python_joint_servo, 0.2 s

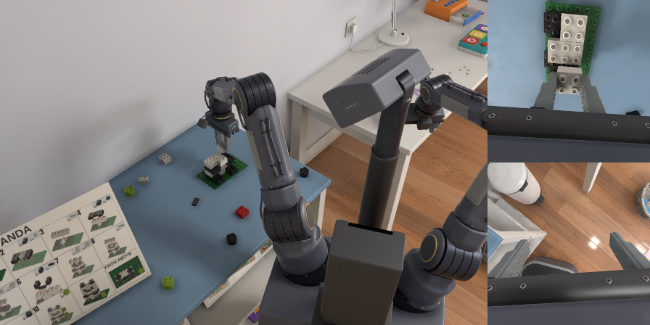R joints -11 21 16 96 -32 53 20, 509 -82 219, 37 13 -92, 33 -95 -1, 110. L joints 9 22 -36 88 -3 61 113, 395 504 115, 0 0 -100, 45 89 0, 30. Torso joints 413. Base. Camera -766 27 1193, 69 24 -68, 30 -95 -3
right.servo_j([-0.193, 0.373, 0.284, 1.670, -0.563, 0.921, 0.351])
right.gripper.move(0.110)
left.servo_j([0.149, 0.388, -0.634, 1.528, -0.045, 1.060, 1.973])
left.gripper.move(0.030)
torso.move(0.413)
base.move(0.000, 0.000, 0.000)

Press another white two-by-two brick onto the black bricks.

left.servo_j([0.150, 0.393, -0.633, 1.529, -0.043, 1.055, 1.974])
left.gripper.move(0.000)
